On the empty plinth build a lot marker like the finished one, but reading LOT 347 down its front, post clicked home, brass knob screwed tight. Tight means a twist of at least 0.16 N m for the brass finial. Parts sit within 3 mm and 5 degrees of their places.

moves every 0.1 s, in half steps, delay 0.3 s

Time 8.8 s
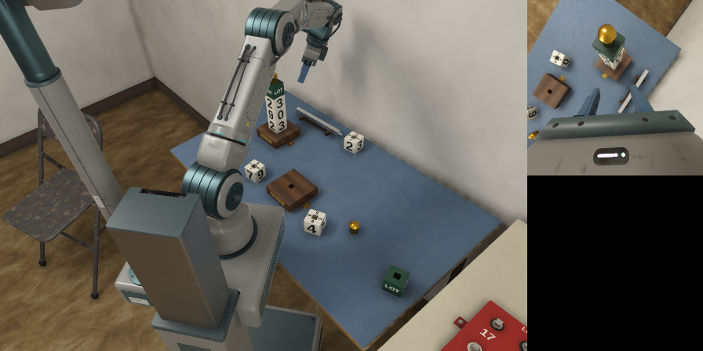C545 R512688553464592512529499596056e492607474

R533594525506538508500
R531594524506538508500
R529590524507538506500
R524578521505534503500
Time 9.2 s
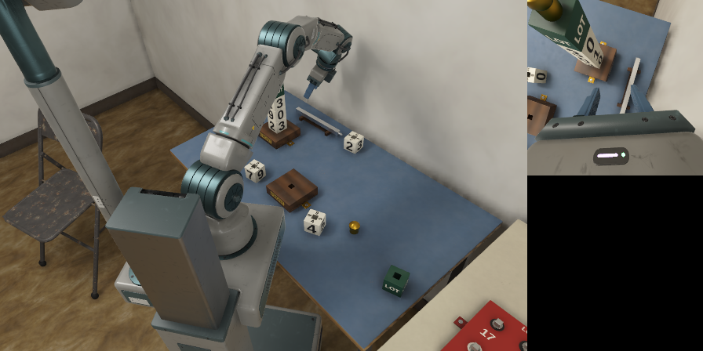C545 R518705558463590523552500585056e497615476

R516562517505526503500
R510542511503516503500
R505524505502510500500
R501510502
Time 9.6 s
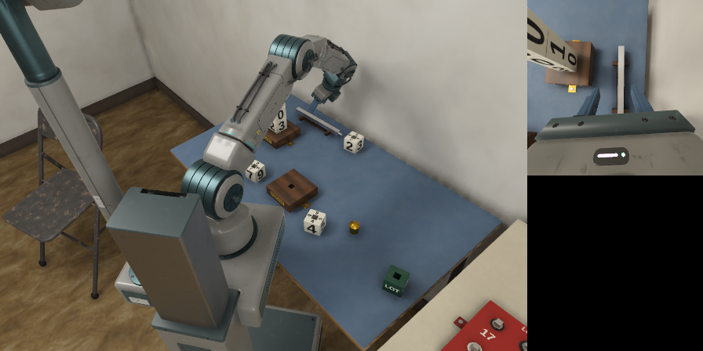C545 R524723563467587535572500569056e502625479

R498504501502502500500
hold
hold
hold
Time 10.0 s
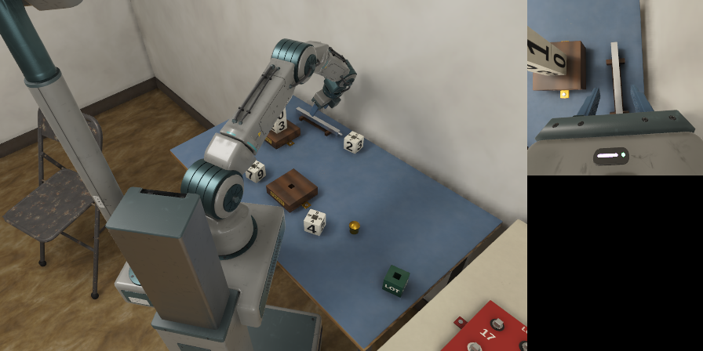C545 R525728564468587539577499564056e503629480

R499522506
R495548511498500500500
R492566516
R492566516
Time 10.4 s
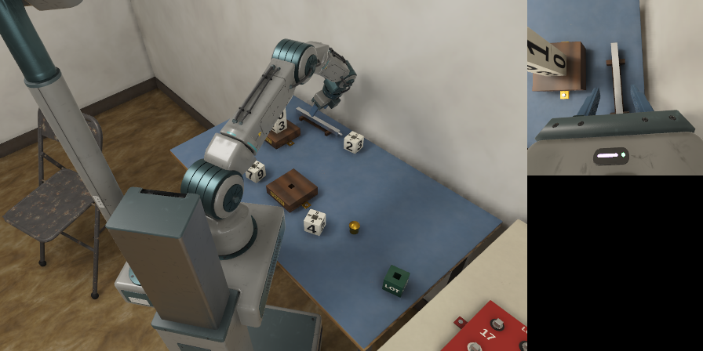C545 R525728565468586539577499564056e504629480

R493554513500500502500
R496536509500500502460
R499516506500500500460
R500504500500500500460
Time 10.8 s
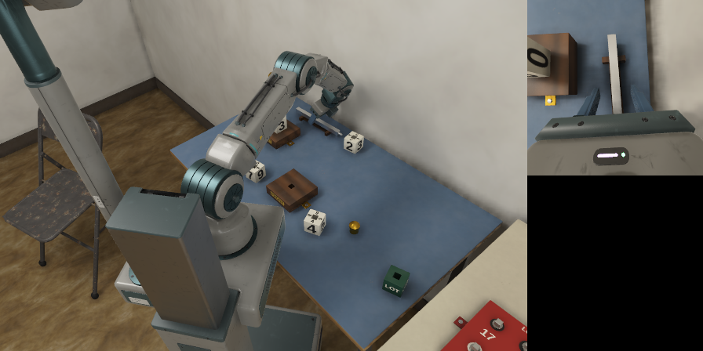C545 R523741568468587538577500564056e504639483

R500498500500500500483
hold
R500498500
hold
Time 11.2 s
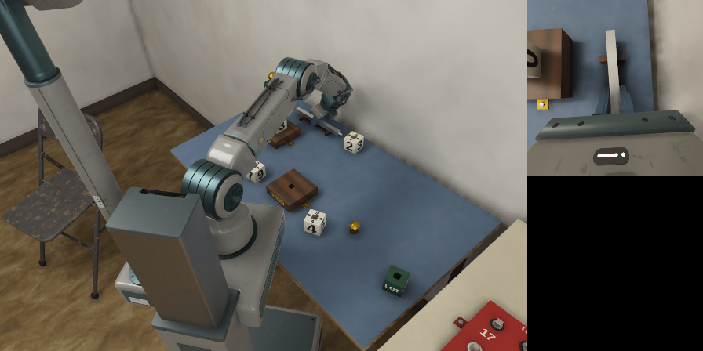C545 R523745569467586538577501564016e504644485

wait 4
R500496500
hold
R499498498
hold
hold
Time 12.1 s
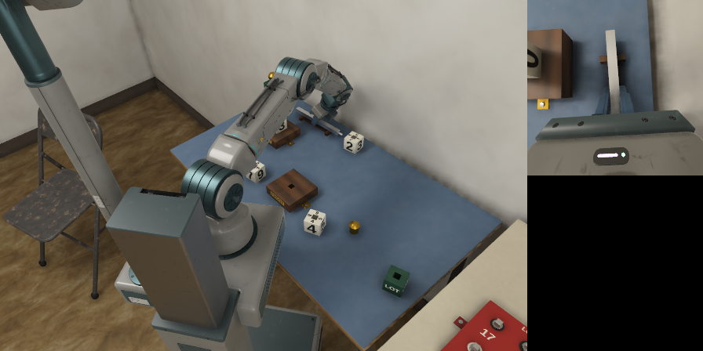C545 R523744569467586538577501564016e504644484

R500478500
R500452498499500498500
R500418492493500494500
R498396485486500488500
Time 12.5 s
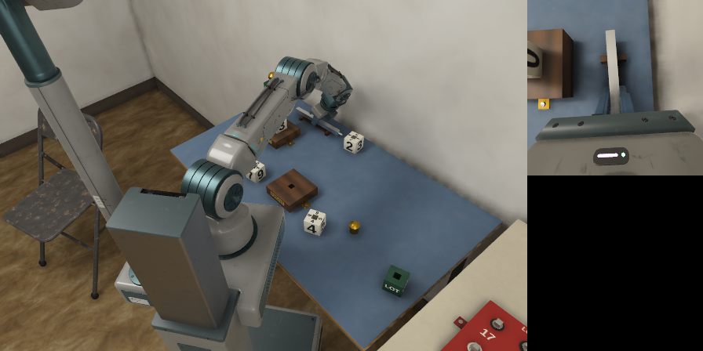C545 R523744568467587538577501564016e504644484

R495386478481502485500
R493386471477502484500
R492386467477500484500
R492386465478500482500
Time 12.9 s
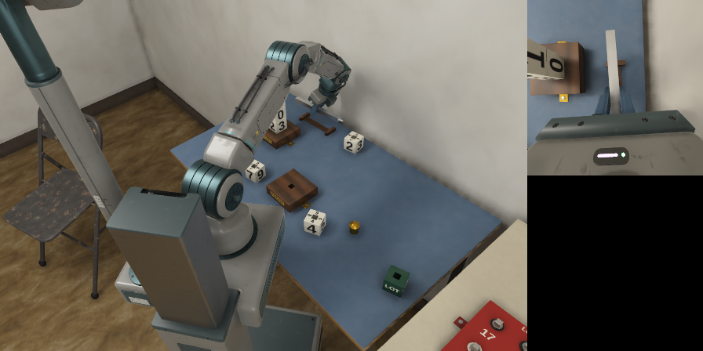C545 R522724566474591531577500564016e496626483

R491388463478500482500
R491388463478500482500
R492388461477500484500
R492386461477500484500
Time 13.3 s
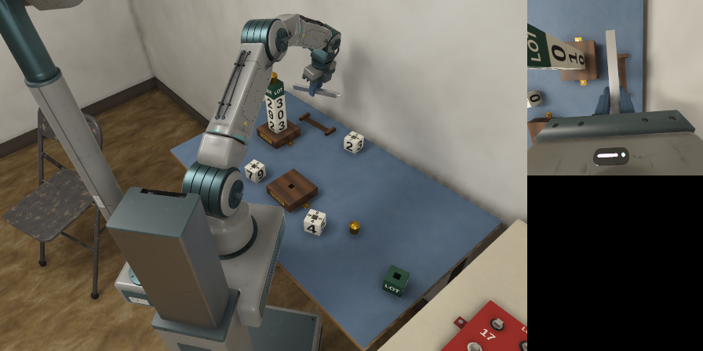C545 R521700558486598517577500563016e484611480

R490388458478500482500
R489390456478502482500
R486390451475502483500
R485392445475500483500
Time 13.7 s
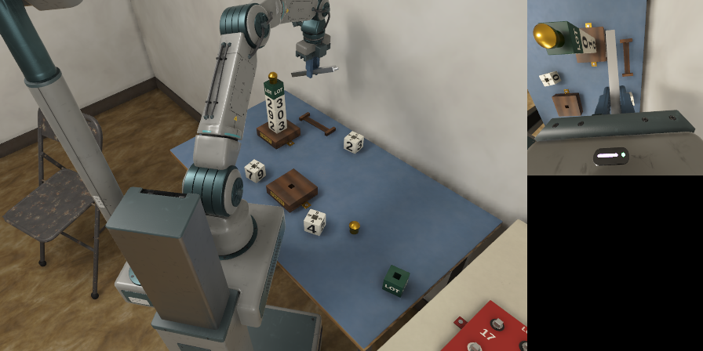C545 R519677550499600501578500563016e474601476

R482400435478500482500
R476412424478500482500
R468436407475500483500e457446443
R463464395475502483500
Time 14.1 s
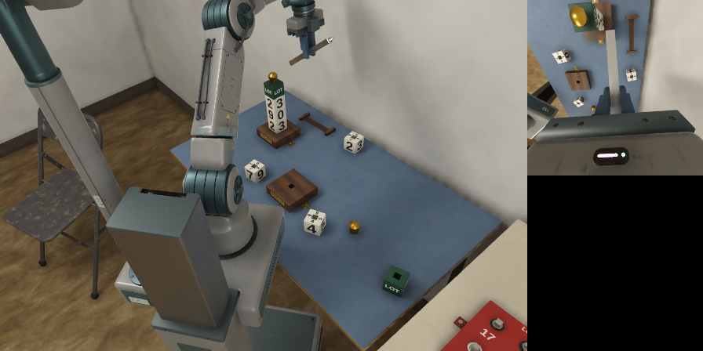C545 R516655538511598486578500562016e466593470

R462492389477502484500
R462514391477500484500
R466544400475500483500
R471568414476500481500
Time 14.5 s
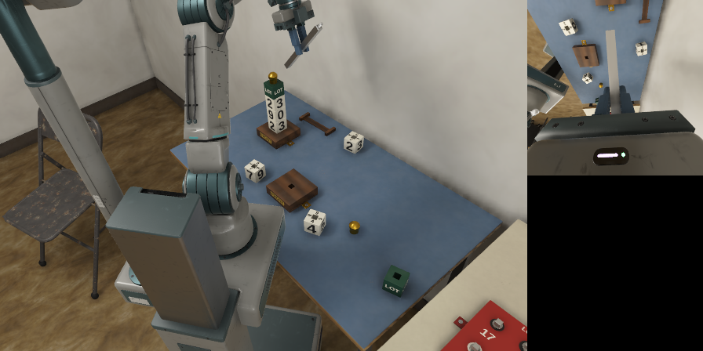C545 R510646520522594472579500562016e459584461

R475586428478500482500
R479594437477500484500
R484598442477502484500
R484600448477502484500
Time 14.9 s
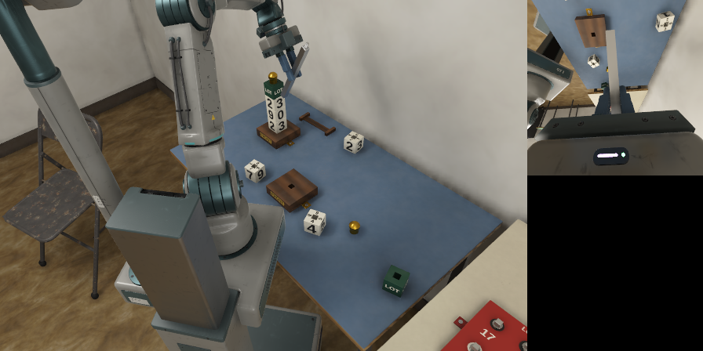C545 R504657501533584458579500562016e452577450

R484600450477500484500
R485602453479500484500
R486602457479500484500
R488600460479500484500
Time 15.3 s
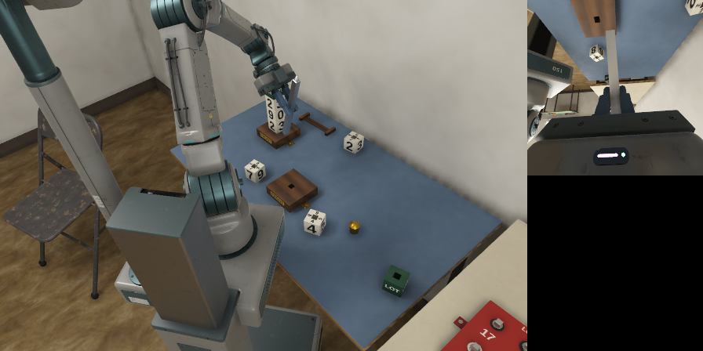C545 R500681487543570443579501561016e445584460

R488586466481500487500
R490568473486500490500e485560552
R494544484491500494500
R498526491495502497500
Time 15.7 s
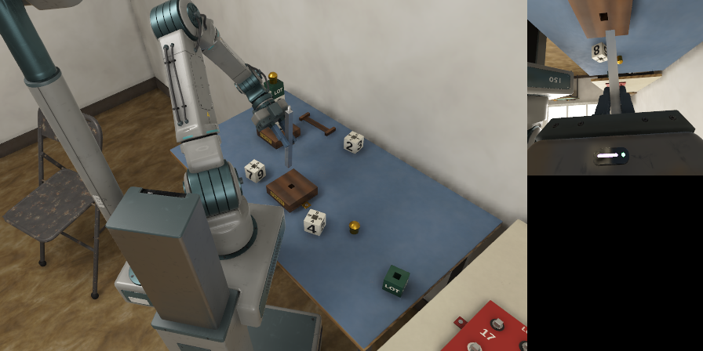C545 R497701479551555433579501561016e437598476

R499512498
hold
hold
hold
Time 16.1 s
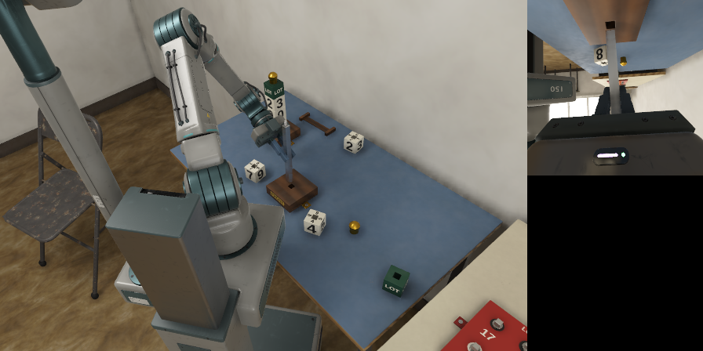C545 R496708477552550431580501560016e436604480

hold
R503510495500498498500
R506518491501498496500
R504516493
R500510498
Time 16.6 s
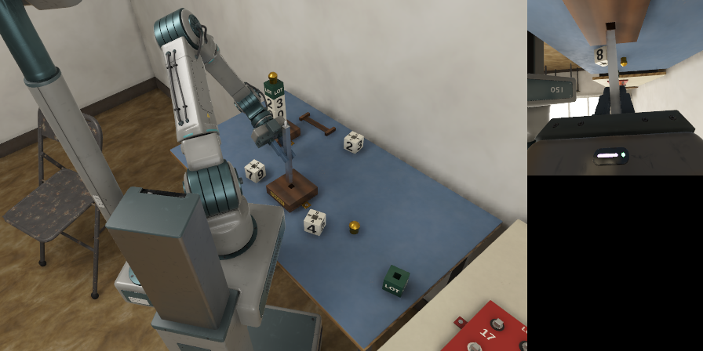C545 R497708477552550431580501560016e436605481

R500510500
R500514500
R500518500
R500520500
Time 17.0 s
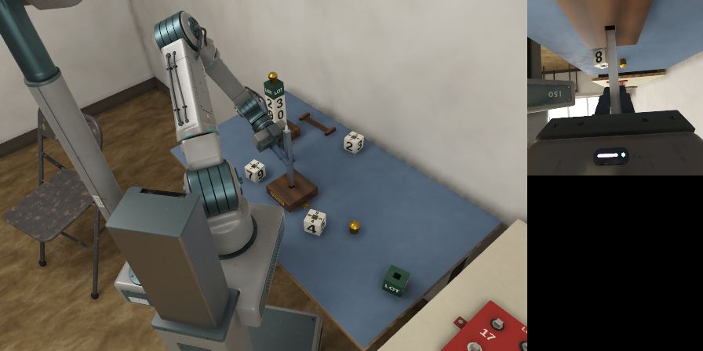C545 R497712475553550431579499561016e435608483

R500526500
R500528500
R500524500
R500518498
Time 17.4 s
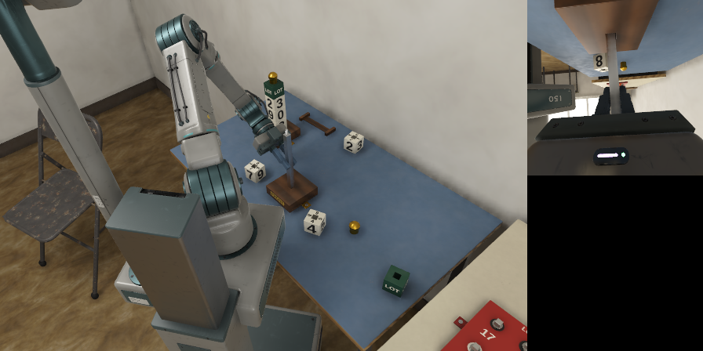C545 R497715475553550431579499561016e435610484

R500516498
R500520498
R502522500
hold
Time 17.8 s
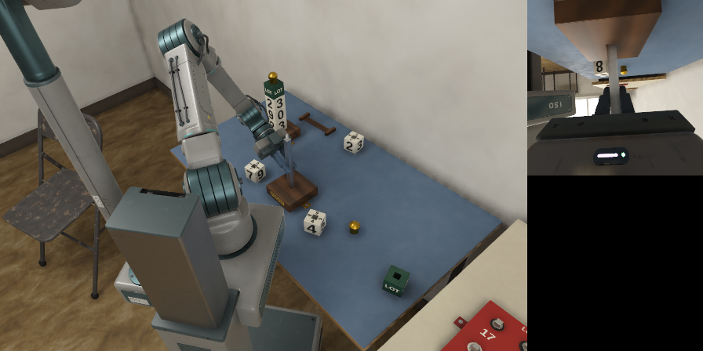C545 R497719475553549431579499561016e435614487

hold
hold
R498510500
R498502500
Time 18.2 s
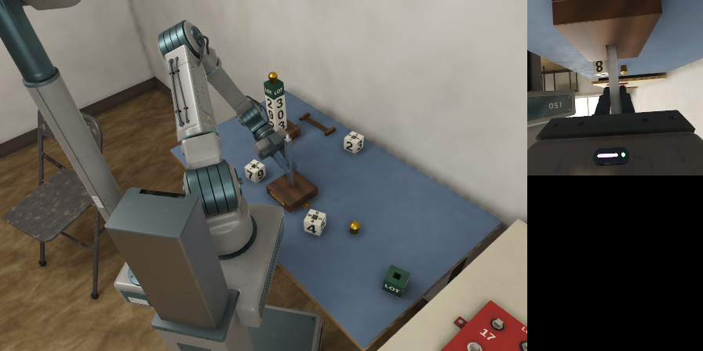C545 R498719475553548430580499560016e435615487

R499498498
R500496498
hold
hold
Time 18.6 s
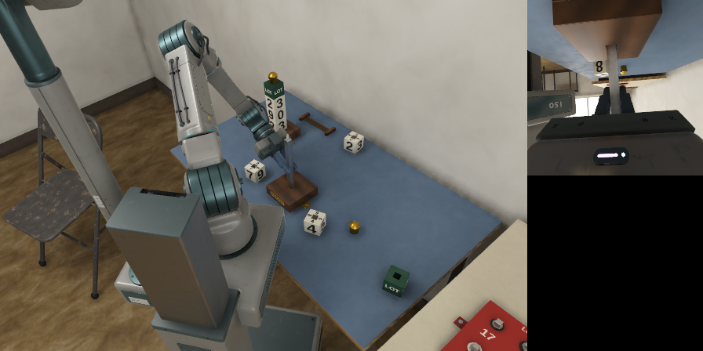C545 R497720475553548431580499561016e435615487

R499496498502500500516
hold
hold
hold
R496496509500500500540
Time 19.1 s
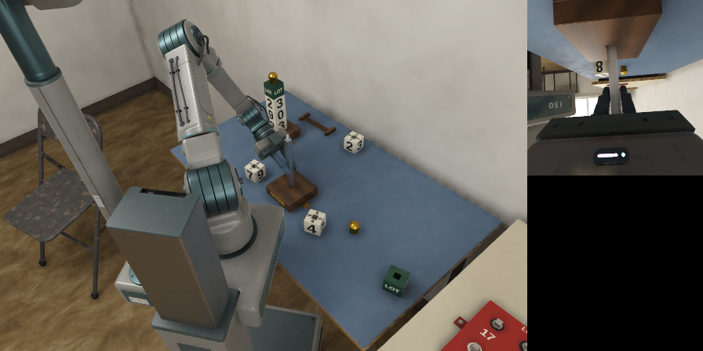C545 R497719475553549431580499561032e435614486

R486486521500500500540
R472474538502498500516
R456460557
R443460568503496503500e486480482
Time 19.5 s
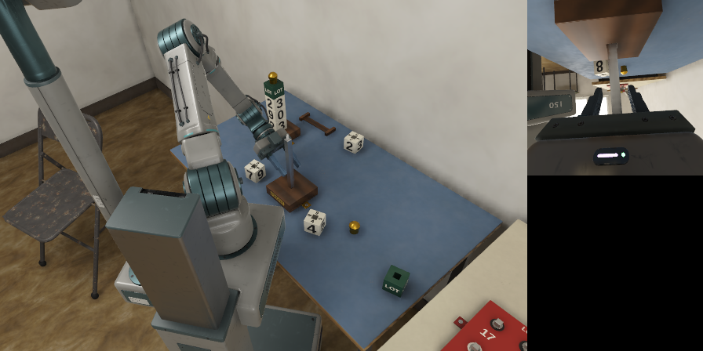C545 R497719476553549431579499561062e435613486

R434476572507490506500e484484483
R428498570510484509500
R421514566510482511500
R420524564510482511500
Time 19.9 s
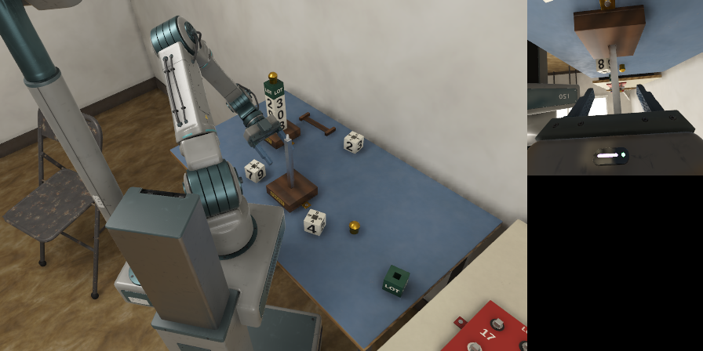C545 R487711488554552434578499563078e431609482

R418528563512482511500
R418530562512482511500
R418530562511482513500
R418528562511482513500
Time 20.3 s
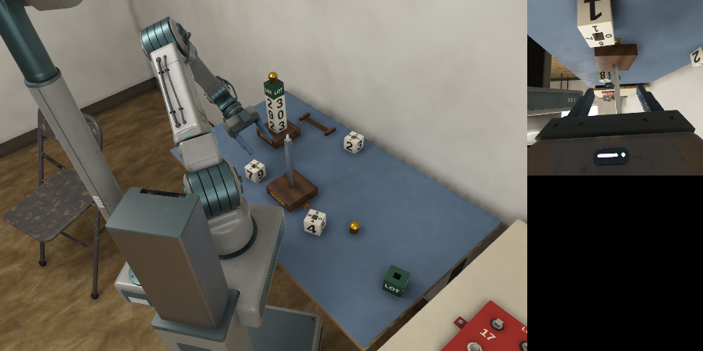C545 R470714502558560445569499572078e424610481

R418528562509482513500
R416530561509482513500e482526508
R416530561509484515500
R426526555509484513500
